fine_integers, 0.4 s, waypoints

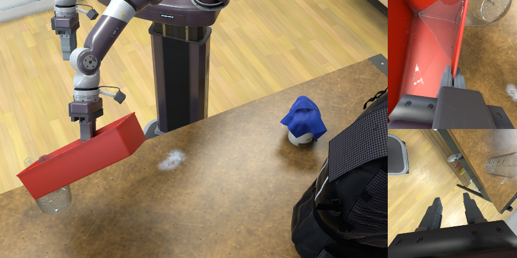R 395 -167 1177, 39 11 -91, 88 23 41, 45. L 720 62 1193, 56 19 -81, -82 -4 -58, 7. Camera 1429 597 2260, -61 -21 -76, -32 95 0
39519,-16714,117662,17396,22593,4917,4518,71962,6240,119336,-18962,17198,-4121,726

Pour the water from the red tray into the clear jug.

39500,-16709,117671,17390,22589,4911,4519,72429,6110,119577,-17944,17312,-4185,30
